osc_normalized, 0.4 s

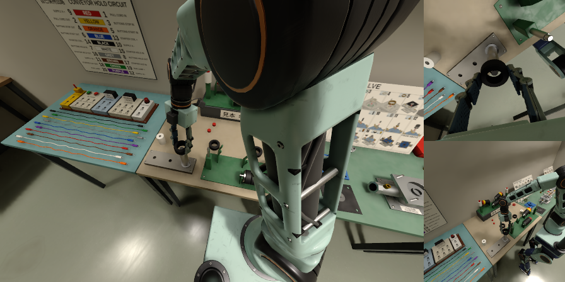R 291 343 180, -22 9 -97, -41 -91 0, 58. Base. Camera -8 151 657, 58 13 -80, 21 -98 0

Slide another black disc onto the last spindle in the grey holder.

[-0.009, 0.003, -0.169, 0.000, 0.000, 0.000, 0.28, 0.000, 0.000, 0.000]
